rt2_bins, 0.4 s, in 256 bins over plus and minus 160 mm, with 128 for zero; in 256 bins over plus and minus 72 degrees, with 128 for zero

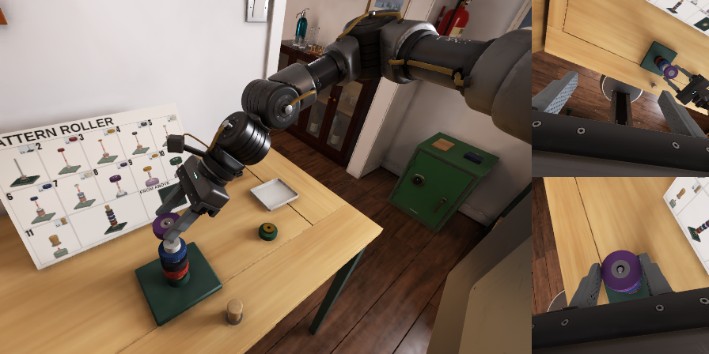R 519 -66 204, 24 66 -71, 94 -34 0, 51. L 571 158 513, 0 0 -100, 0 -100 0, 110. Camera 205 89 582, 45 -64 -62, -76 -64 11

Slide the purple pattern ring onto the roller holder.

0 127 126 106 132 126 128 159 128 128 128 128 128 128 0
